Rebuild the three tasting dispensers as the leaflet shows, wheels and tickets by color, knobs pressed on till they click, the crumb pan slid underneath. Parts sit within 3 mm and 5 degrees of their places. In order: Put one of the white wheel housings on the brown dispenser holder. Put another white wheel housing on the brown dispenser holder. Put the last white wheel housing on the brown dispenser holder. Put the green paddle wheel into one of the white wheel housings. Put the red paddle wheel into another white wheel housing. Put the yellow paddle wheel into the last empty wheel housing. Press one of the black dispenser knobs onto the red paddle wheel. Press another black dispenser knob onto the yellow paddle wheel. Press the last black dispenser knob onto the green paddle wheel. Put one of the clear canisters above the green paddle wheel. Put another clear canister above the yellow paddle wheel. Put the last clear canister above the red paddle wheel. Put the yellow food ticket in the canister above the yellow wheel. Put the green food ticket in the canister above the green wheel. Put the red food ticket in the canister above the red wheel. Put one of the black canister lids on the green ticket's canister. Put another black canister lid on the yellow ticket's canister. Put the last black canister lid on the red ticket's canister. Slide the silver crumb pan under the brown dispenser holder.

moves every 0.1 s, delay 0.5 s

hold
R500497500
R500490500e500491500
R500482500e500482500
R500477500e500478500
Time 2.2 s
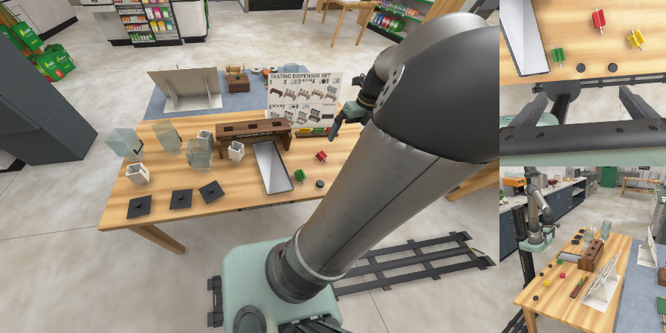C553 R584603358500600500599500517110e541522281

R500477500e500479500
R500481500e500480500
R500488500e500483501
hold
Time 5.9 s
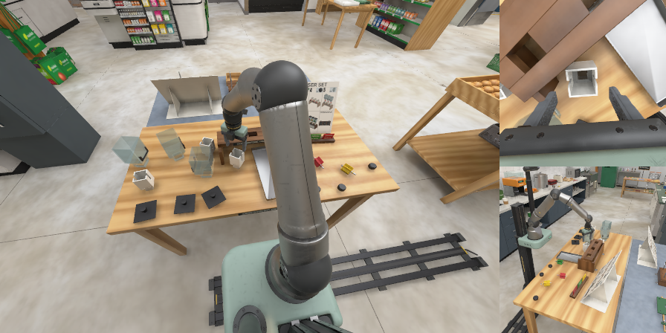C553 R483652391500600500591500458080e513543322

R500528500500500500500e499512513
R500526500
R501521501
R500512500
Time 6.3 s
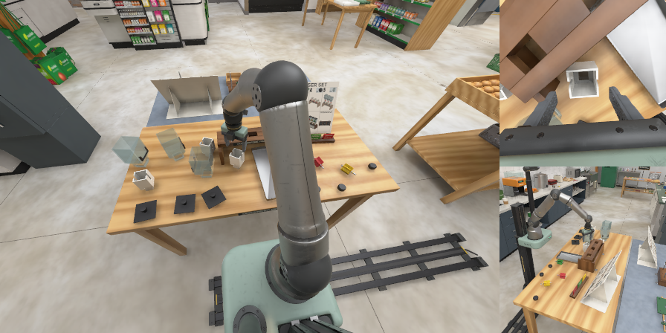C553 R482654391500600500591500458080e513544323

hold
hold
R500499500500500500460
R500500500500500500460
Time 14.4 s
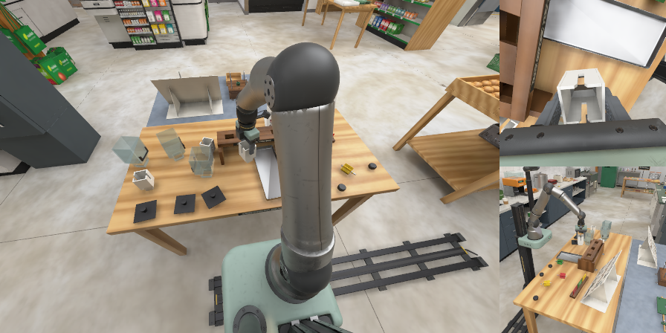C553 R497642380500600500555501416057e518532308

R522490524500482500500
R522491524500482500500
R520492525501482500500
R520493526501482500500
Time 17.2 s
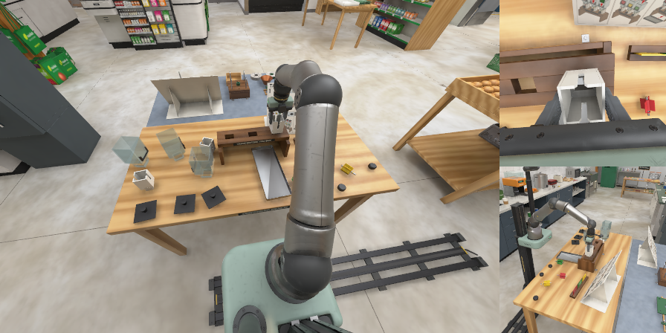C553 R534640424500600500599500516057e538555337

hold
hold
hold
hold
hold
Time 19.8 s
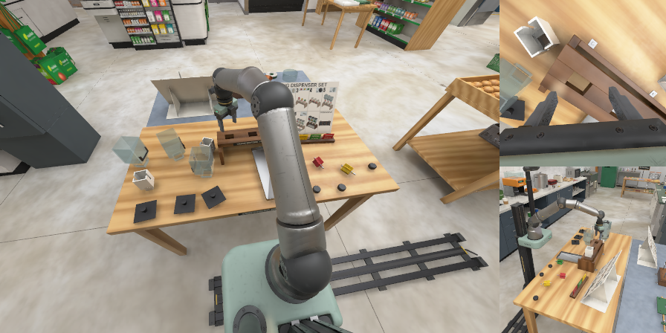C553 R473640416500600500562500578078e513559338

R480519498501491501500
R492510499
R498503500500499500500
R500500500
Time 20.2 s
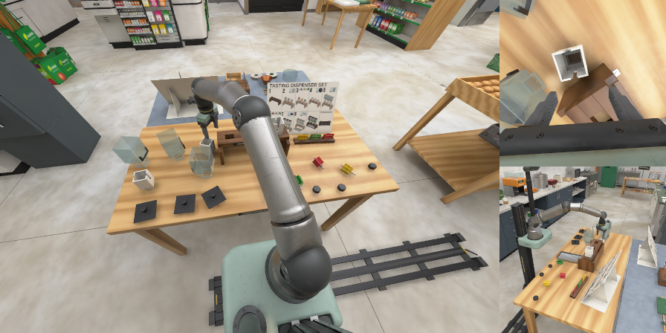C553 R451648413501600500540500592078e501570341

hold
R500501500
R500509500
R500519500
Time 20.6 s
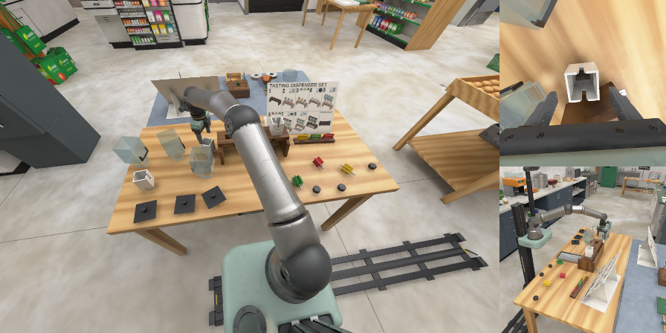C553 R441656412500600500526500597078e495577342

R500523500
R500522500
R500520501
R500517501
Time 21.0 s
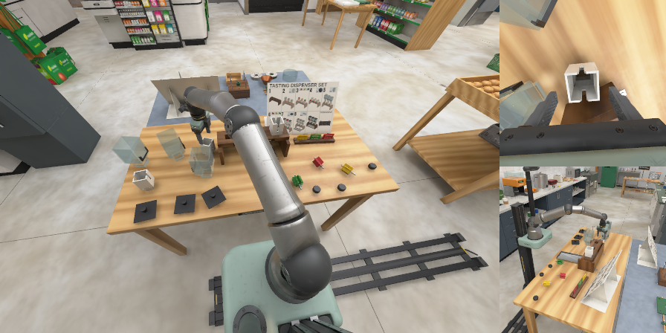C553 R441656412500600500526500597078e495577343

R500510500
hold
hold
R500499500500499500460
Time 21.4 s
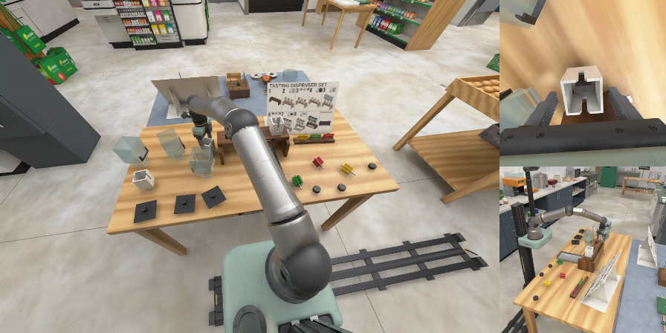C553 R440666412500600500526500597078e494581344

R500500500500499500460
R501500500500500500460
R501500500500500500490
R500500500500500500490
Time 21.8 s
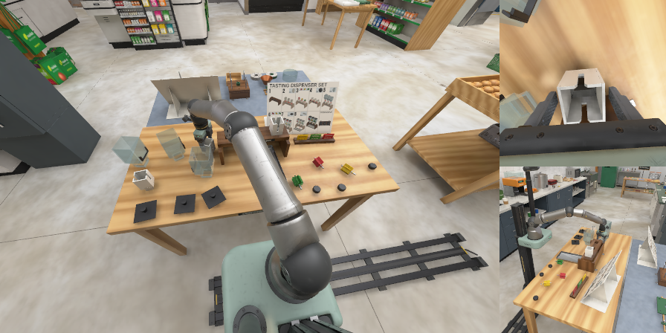C553 R440670412500600500526500597078e494583345

R500500500500500500490
hold
hold
hold
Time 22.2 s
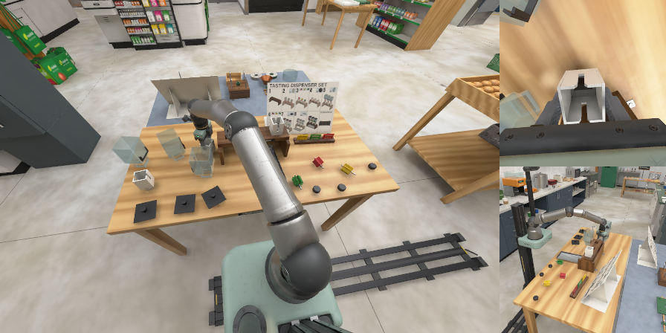C553 R441669412500600500525500597057e494583345

hold
R500485500500504500500e504494499
R500469500500508500500
R502455499500512500500
R504449498500515500500
R508446496500516500500
R512446495500516500500
R518449494499516500500
R523452493499517500500
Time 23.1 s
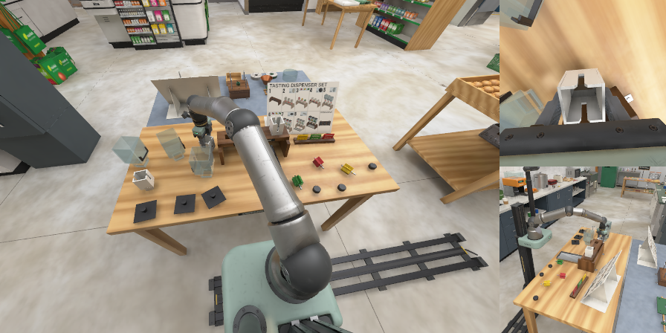C553 R441665412500600500529500596057e495580344

R531457492500517499500
R537462492500516499500
R545472494500516500500
R550483496499517500500
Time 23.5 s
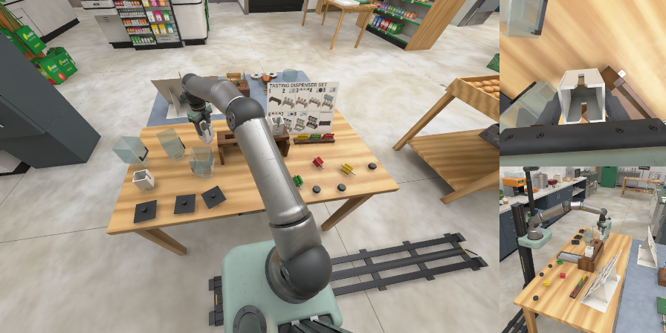C553 R444640411500600501553499585057e498568339

R553494500499517500500
R553504506500516500500
R551512511500516500500
R548518515500517499500
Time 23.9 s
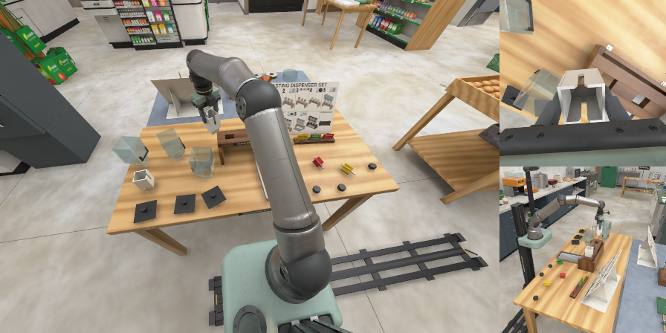C553 R457620408501600501573499569057e506554332

R543524519500516499500
R537527521500515500500
R526526517500513500500
R514521511500509500500
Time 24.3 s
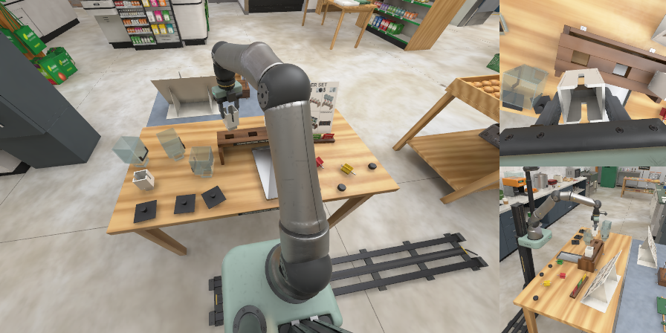C553 R480617408500600500588500548057e517545326

R506512505
R502504502501501500500
hold
hold
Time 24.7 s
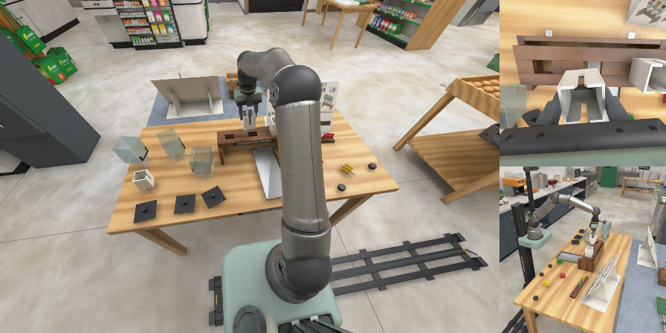C553 R500627416500600500597500525057e523548331

R499504500
R499509500
R499514500
R500516500
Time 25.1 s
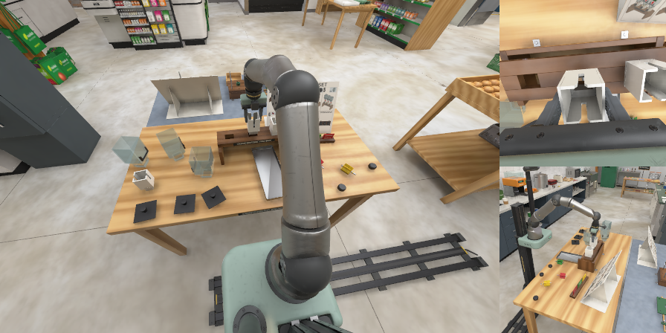C553 R503633419500600500599500517057e524551334

R500516500
R500515500
R500509500
R500503500
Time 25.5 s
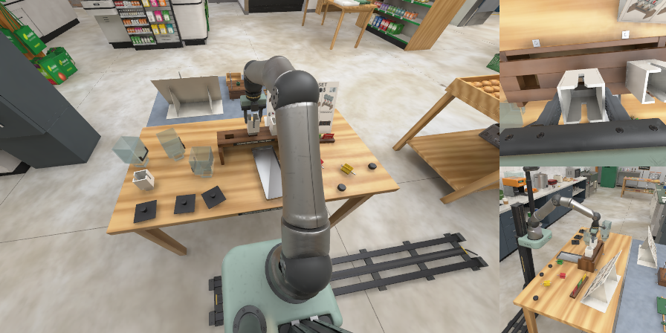C553 R503635419500600500599500517057e524552334

hold
hold
R500500500500500500515
hold
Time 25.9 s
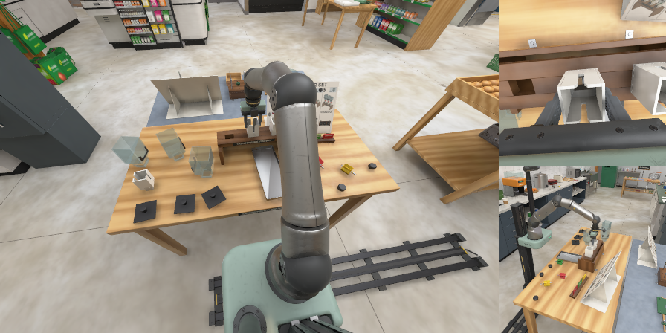C553 R503642419500600500599500517057e524554336

hold
hold
hold
hold
R500487500
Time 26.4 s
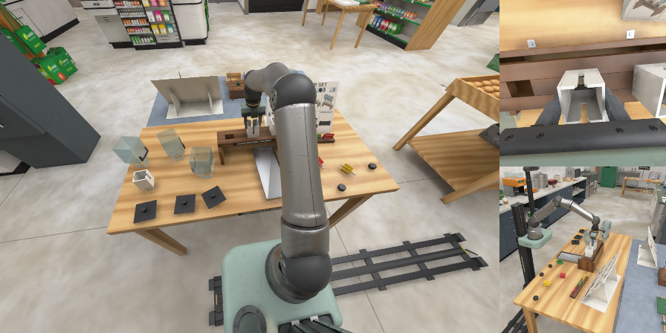C553 R503643419500600500599500517068e524554336

R500475499
R497472498500498500500
R491477496499495501500
R477484490499491501500
R464489483500487502500
R455495479500484503500
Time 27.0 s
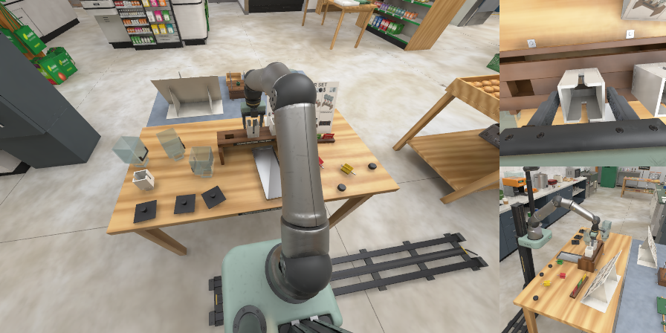C553 R503641419500600500599500517072e524553335

R453500478499483503500e491495494
R452502478500483503500e490497495
R451504477500483503503e488498495
R451505476500483503500e487500497
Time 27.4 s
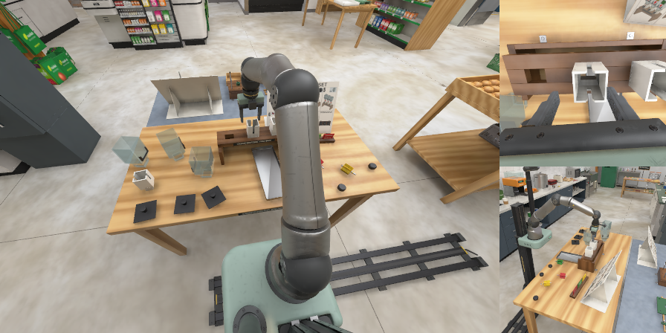C553 R498631416499600499597501524072e522550332

R451507477500483503500
R452507478501483503500
R452507478501483503503
R451508477501483503500
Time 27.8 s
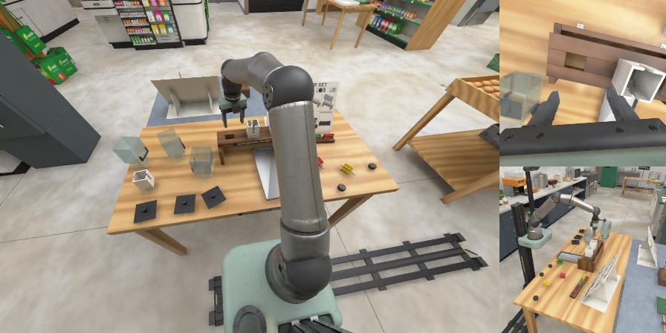C553 R478630407495600499588505548072e518547329

R452508478501483504500
R452509478501483504500
R452509478502484503500
R452510477502484503500
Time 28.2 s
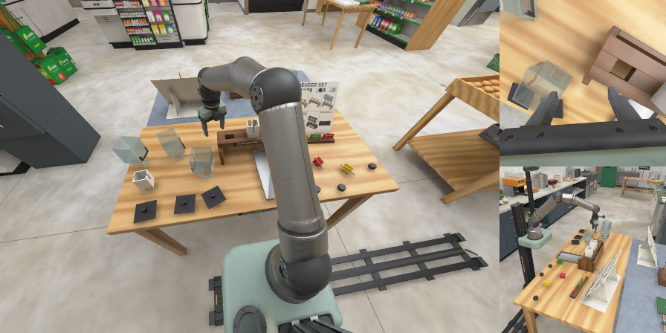C553 R456633396492600498572508569075e512548328

R452510477502483504500
R453510478502483504500
R452510478502483504500
R452511478502483504500
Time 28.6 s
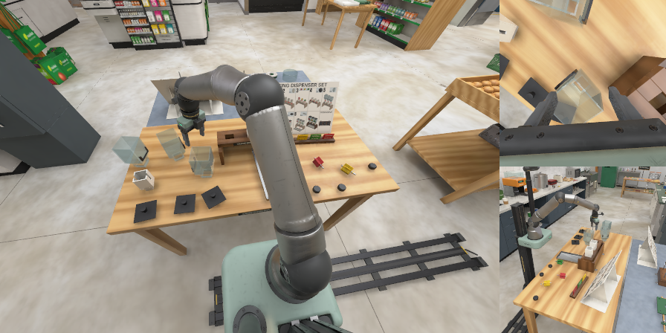C553 R435636386487599496551510586078e504551328

R453513478503483504500
R452513477503483504500
R453514478503484504500
R454516479503484504500
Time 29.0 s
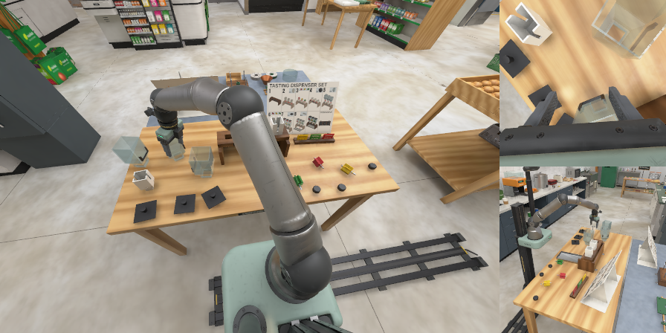C553 R413641376484599495527509596078e494557328

R457517480503485504500
R468517484503488503500
R480516491502491502500
R491509496501495502500
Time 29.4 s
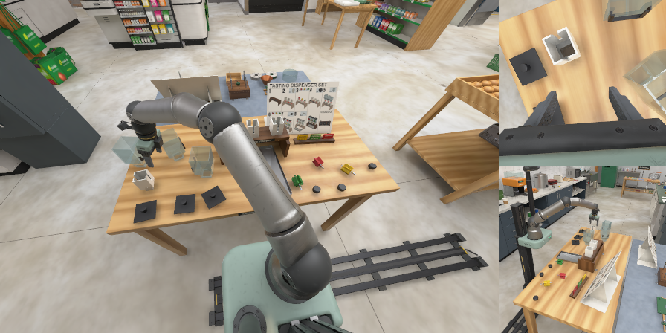C553 R392646366480598494500506600078e481567328

R497503499
hold
hold
R500510500
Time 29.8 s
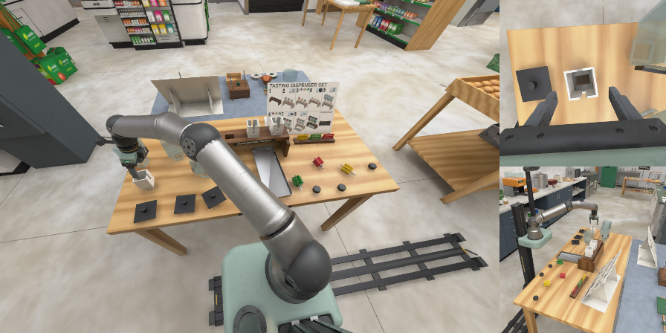C553 R376652358476597493479502598078e469579325

R501519500500499500500
R501523500
R500522500
R500520500
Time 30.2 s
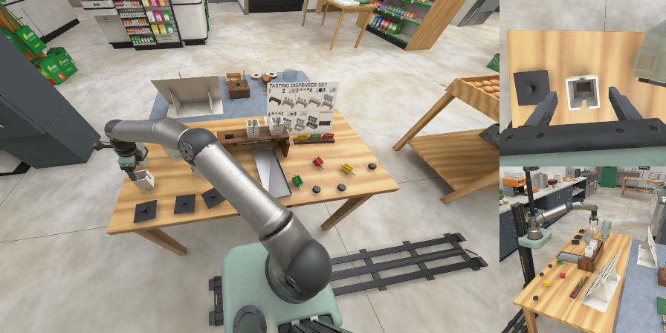C553 R372656356475597493473500596078e468581324

R500517500
R501509500
hold
R500500500
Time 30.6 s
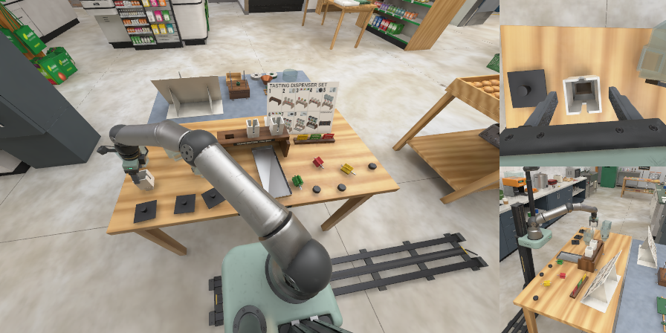C553 R372662356475597493472500596078e467584325

R500500500500500500460
R500500500500499500460
R500500500500500500460
R500501500500500500490
